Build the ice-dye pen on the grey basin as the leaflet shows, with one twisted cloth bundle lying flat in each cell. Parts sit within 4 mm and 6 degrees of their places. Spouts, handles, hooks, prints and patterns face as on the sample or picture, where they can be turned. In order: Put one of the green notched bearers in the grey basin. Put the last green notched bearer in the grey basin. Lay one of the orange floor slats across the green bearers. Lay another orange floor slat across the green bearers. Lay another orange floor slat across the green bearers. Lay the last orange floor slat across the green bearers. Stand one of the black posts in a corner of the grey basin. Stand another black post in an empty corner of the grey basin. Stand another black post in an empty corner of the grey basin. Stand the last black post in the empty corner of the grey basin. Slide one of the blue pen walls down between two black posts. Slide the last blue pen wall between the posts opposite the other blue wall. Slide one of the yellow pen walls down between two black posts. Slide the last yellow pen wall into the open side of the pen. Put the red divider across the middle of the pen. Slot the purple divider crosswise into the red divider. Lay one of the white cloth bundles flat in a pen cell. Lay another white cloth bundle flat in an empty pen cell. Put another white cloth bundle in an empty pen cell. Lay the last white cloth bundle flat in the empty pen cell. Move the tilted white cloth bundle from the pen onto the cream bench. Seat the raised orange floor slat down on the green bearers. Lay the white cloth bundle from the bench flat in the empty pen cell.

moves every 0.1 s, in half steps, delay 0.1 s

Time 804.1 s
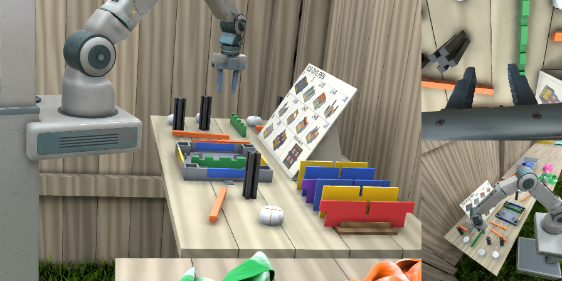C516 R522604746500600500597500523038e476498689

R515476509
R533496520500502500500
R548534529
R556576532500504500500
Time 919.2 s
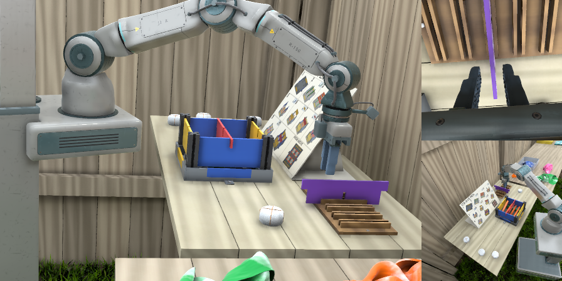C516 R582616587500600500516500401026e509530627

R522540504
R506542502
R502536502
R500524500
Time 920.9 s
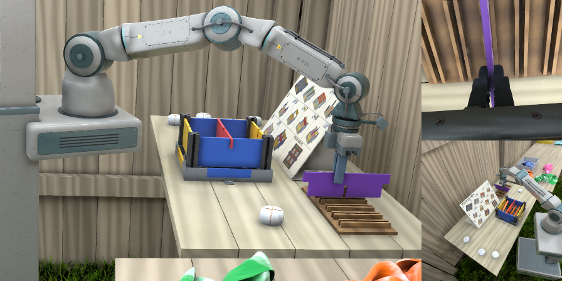C516 R588620588500600500516500401005e512538626

R453400537e463390549
R424420560e447370566
R407440575e433372573
R399458579e425384570
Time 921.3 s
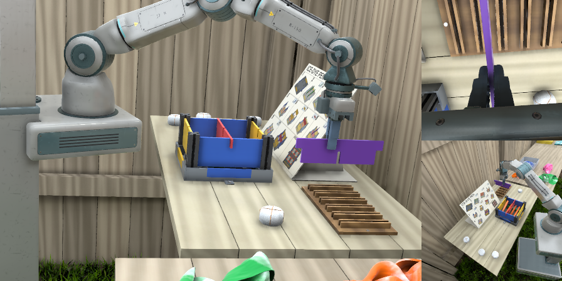C516 R580601594500600500515500401005e505518635

R396470584e420398564
R394478584e418410558
R392484584
R392488584
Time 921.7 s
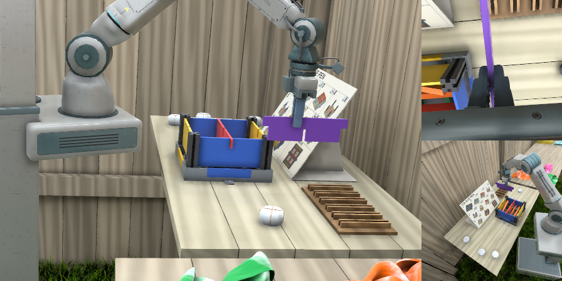C516 R559594611501600500515500401005e489497648

R392492584
R392496586500498502500
R394500586
R396506584
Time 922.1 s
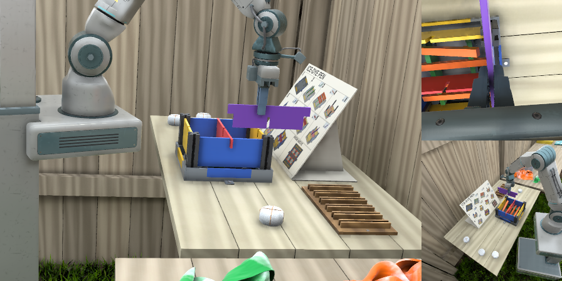C516 R538592628500600500516500401005e471484655

R397512579
R413522568500500500500
R435530551
R462526529
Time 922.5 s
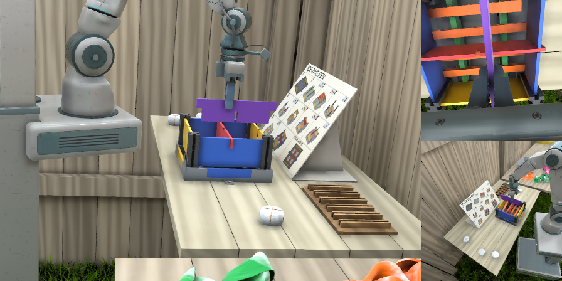C516 R518595643500600500516500401005e455476657

R483514513
hold
hold
hold
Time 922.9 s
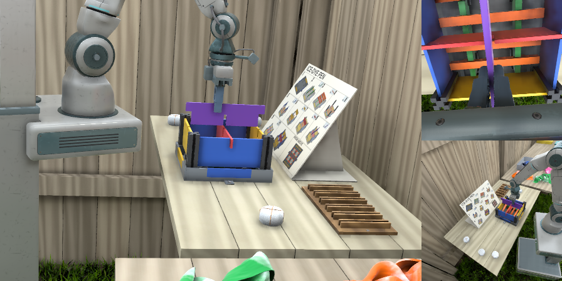C516 R513598647500600500516500401005e453476658

hold
hold
R502500498
hold
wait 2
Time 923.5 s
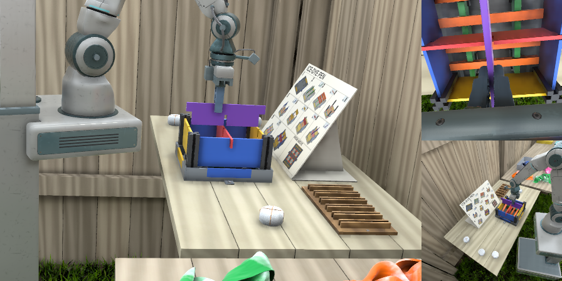C516 R513598647500600500516500401005e454476658

R500508498
R500516498
R500526498
R500532500500502500500
R498540500
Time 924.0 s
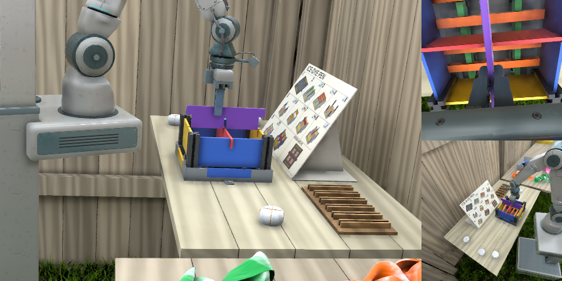C516 R513601647500600500516500401005e456477658

R500544500
R500536500
R500526500
R500524500
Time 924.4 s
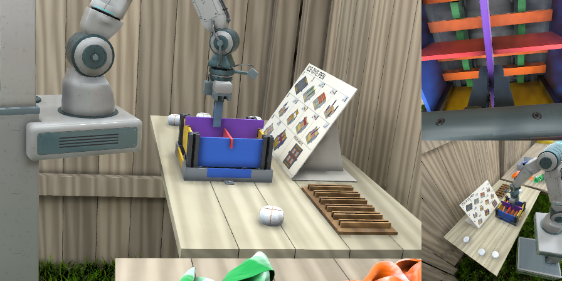C516 R513609647500600500515500401005e463480660

R500528500
R500528500
R500522500
hold
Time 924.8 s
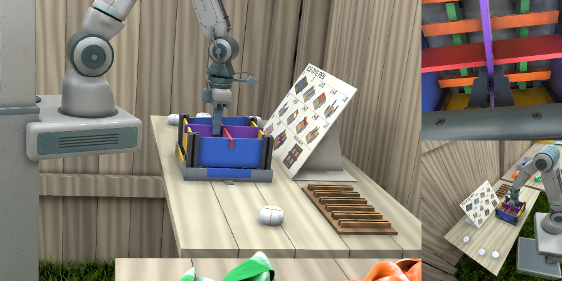C516 R513615647500600500515500401005e467482660

R498508500
hold
hold
R498508500498500504517
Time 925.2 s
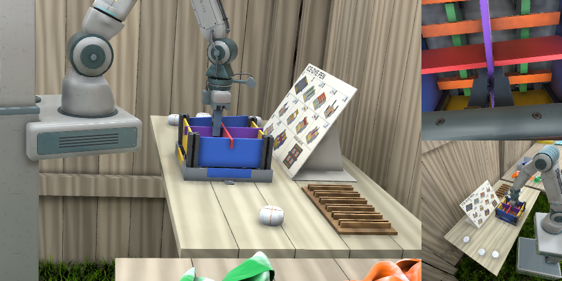C516 R513615647501600500516500401005e468482660

hold
R500506500
hold
R500484500
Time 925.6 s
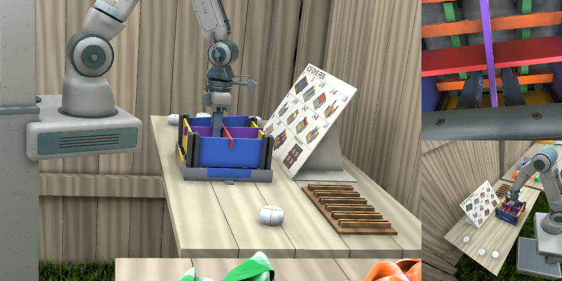C516 R513616647500600499516499401022e469483660

R500462500
R497446510
R492446527500498500500
R484460559500494500540
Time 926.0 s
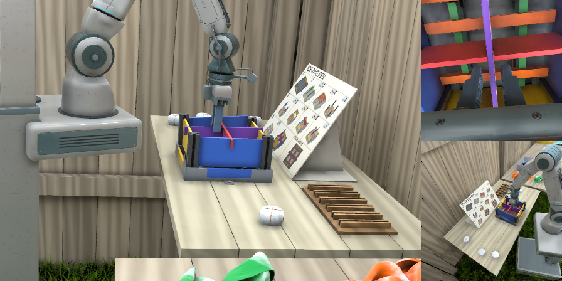C516 R513610647500600499516500401022e463480660

R472478592500490500540
R464494617500486500540
R461504625500484500520
R461508629500484500500e475502546
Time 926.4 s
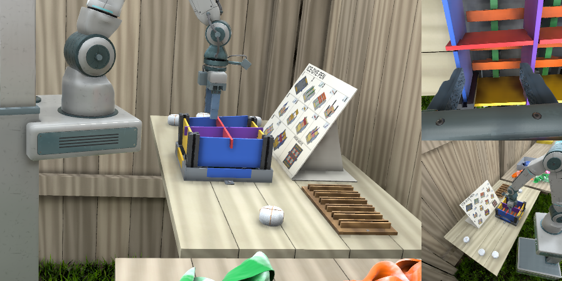C516 R508605664500600499522499402067e454477664

R461512627500482500500e480506552
R461514629502482500500
R461516627502482500500
R461518627502482500500
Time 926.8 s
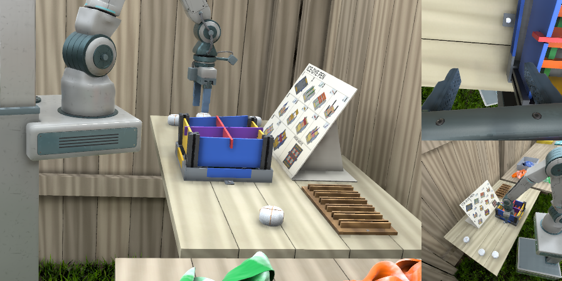C516 R500607689500600499533499406078e450478674

R461520627500482500500
R463522627500482500500
R463522627500482500500
R463526627502482500500
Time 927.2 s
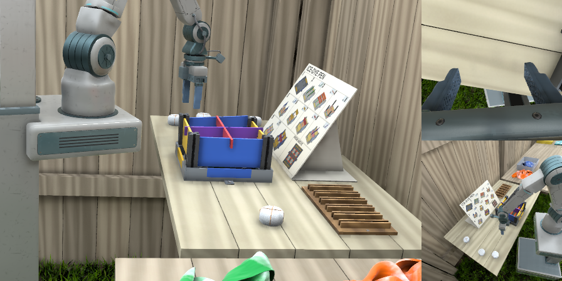C516 R493611715500600499545499410078e448482686

R461530625502482502500
R462536621502484502500
R466540617502486500500
R471542600502488500500
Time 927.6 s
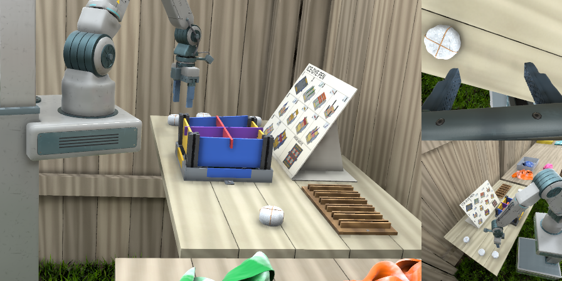C516 R485617740500600499555500417078e447490700

R477542574500490500500
R487534543
R495518518
hold
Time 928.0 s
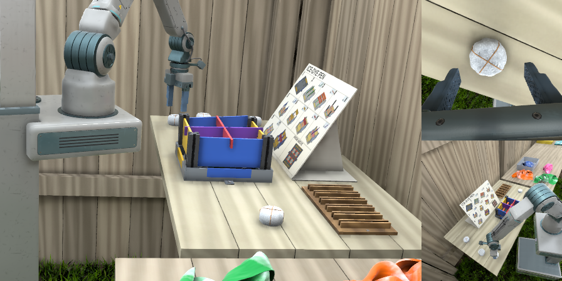C516 R480625756500600499561499420078e447499711

hold
hold
R502522500
R502542500
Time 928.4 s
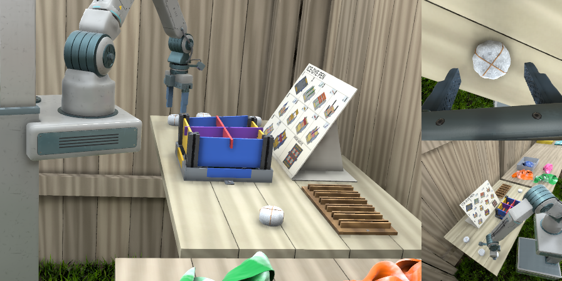C516 R480625757500600500561500420078e447499711

R502556500
R502548502
R500530500
hold
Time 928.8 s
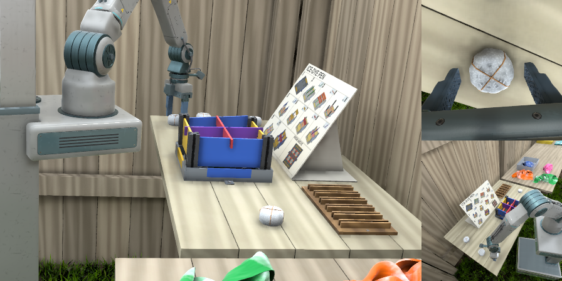C516 R480634757500600500561500420078e449505716

hold
hold
hold
R500500500500500500460
R500500498500500500460
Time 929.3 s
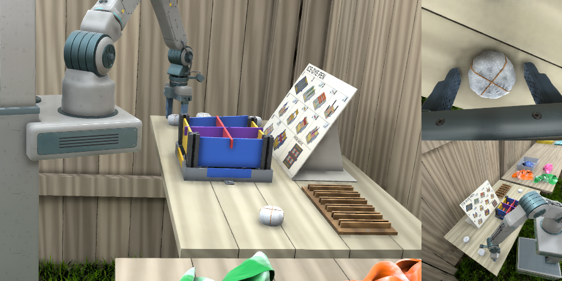C516 R480636757500600500561500420078e450506716

R500500498500500500460
R500500500500500500490
R502488496500498500490e492492497
R503464490500498500490
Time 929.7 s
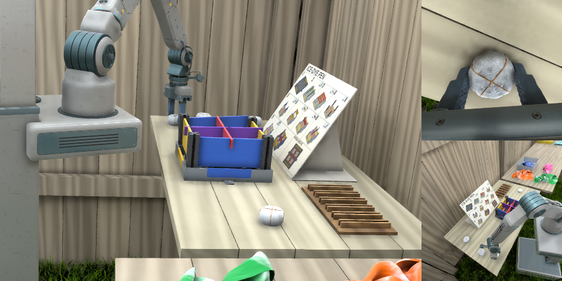C516 R480636757500600500561500420052e450505716

R508438469502498500500
R516422443500496500500
R524420414500494500500
R527426400500494500500
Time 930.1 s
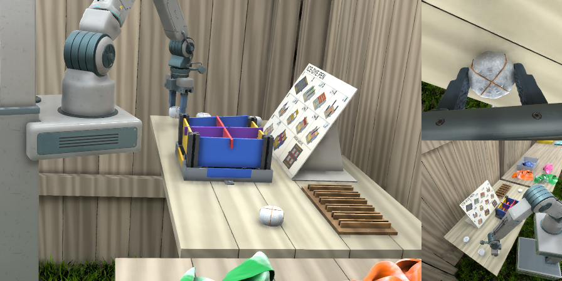C516 R482626751500600500562500422052e448497709

R528434388500494500500
R530442384498492500500
R532450379498492500500
R532456379498492500500
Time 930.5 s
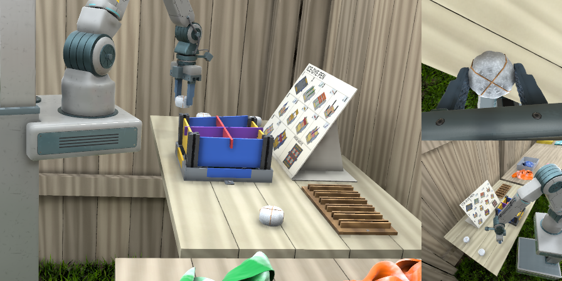C516 R487612730501600501566500425052e448485691

R531462377500492500500
R531466377500492500500
R533470375500494500500
R535472375498494500500
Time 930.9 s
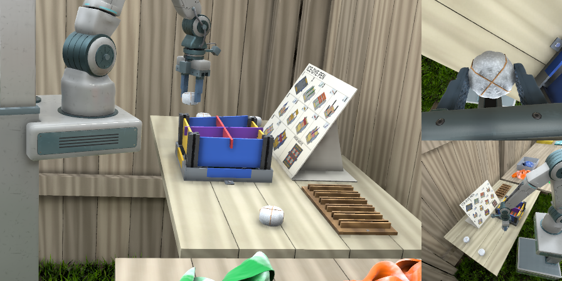C516 R494604705501600501570500428052e447477674

R535476373498492500500
R533480373500492500500
R533490375500494500500
R532504379500494498500
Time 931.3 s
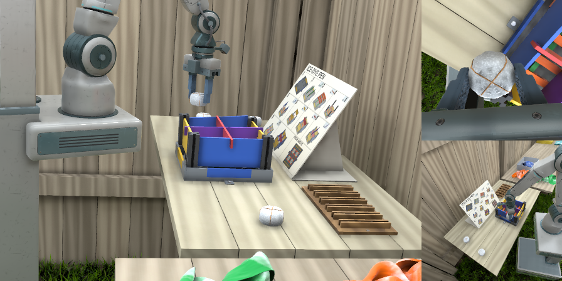C516 R501599680501600501573500432052e445474662

R527522400
R517536433498496500500
R510536465
R505522488
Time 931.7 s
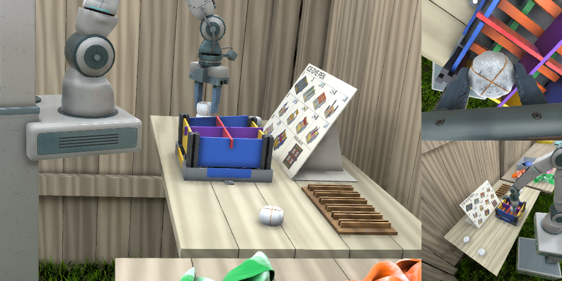C516 R506602659501600501575500434052e450475658

hold
hold
hold
R498516502502500498500e509504509
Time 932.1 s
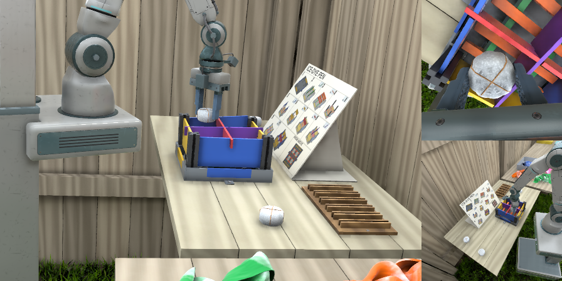C516 R506605658501600500576499435052e454476659

R496532502
R496550502
R500556500500500498500
R500556500
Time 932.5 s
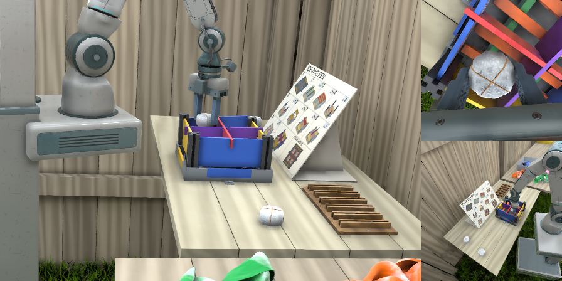C516 R506611658502600501576499435052e458478661

R500550500
R500538500
R500528500
R500514500
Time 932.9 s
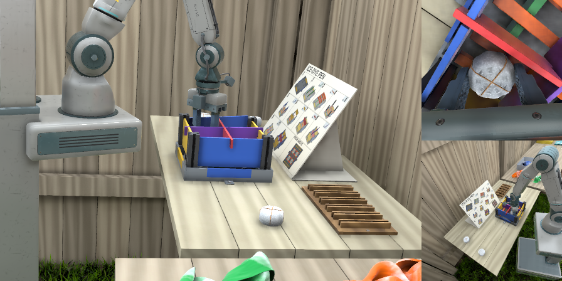C516 R506621658502600501576499435052e468483662

hold
hold
R500500500500500500510
R500500500500500500507
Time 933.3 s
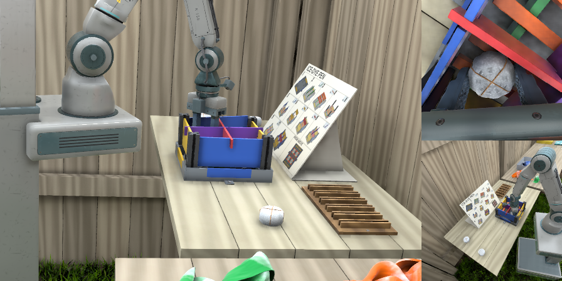C516 R506623658503600501576498435052e469484662

hold
hold
R500496500
R500474500
